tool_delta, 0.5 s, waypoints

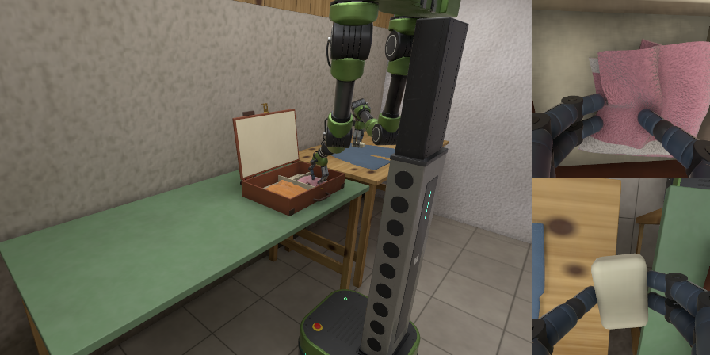R 552 463 1835, 0 100 0, -54 0 -84, 41, tips 0 -29 145, 12 29 146, -12 30 146. L 288 611 1627, -6 100 5, -68 -8 73, 31, tips 0 24 144, 12 -24 146, -12 -24 146. Base. Camera 665, 1 35 94, 100 -2 0

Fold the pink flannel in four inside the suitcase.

R500500500500500500485t500511497i500490497m500490498 L500510489491500497495t500498501i500503500m500504500 B500500500
